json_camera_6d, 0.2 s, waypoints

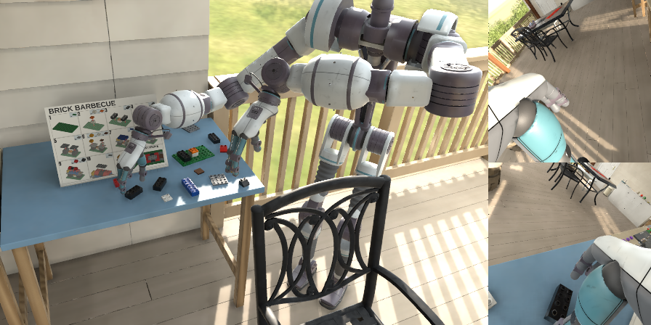R -414 78 1583, -8 84 54, -53 43 -73, 52, tips 21 9 154, 21 107 155, 9 54 93. L 3 -15 1243, -6 83 55, 54 -44 72, 119, tips 21 13 152, 30 -130 154, 6 -130 154. Base. Camera 1803, 7 -83 -56
{"right": {"position": [-0.414, 0.078, 1.583], "rotation": [0.843, 0.346, -0.412, -0.533, 0.427, -0.731], "gripper": 0.052, "thumb": [0.021, 0.009, 0.154], "index": [0.021, 0.107, 0.155], "middle": [0.009, 0.054, 0.093]}, "left": {"position": [0.003, -0.015, 1.243], "rotation": [-0.842, -0.344, 0.416, 0.536, -0.440, 0.720], "gripper": 0.119, "thumb": [0.021, 0.013, 0.152], "index": [0.030, -0.130, 0.154], "middle": [0.006, -0.130, 0.154]}, "base": [0.000, 0.000, 0.000]}

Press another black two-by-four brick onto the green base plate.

{"right": {"position": [-0.414, 0.093, 1.594], "rotation": [0.842, 0.348, -0.412, -0.533, 0.422, -0.733], "gripper": 0.052, "thumb": [0.021, 0.009, 0.154], "index": [0.021, 0.107, 0.155], "middle": [0.009, 0.054, 0.093]}, "left": {"position": [0.003, -0.016, 1.243], "rotation": [-0.842, -0.344, 0.416, 0.536, -0.440, 0.720], "gripper": 0.119, "thumb": [0.021, 0.013, 0.152], "index": [0.030, -0.130, 0.154], "middle": [0.006, -0.130, 0.154]}, "base": [0.000, 0.000, -0.001]}
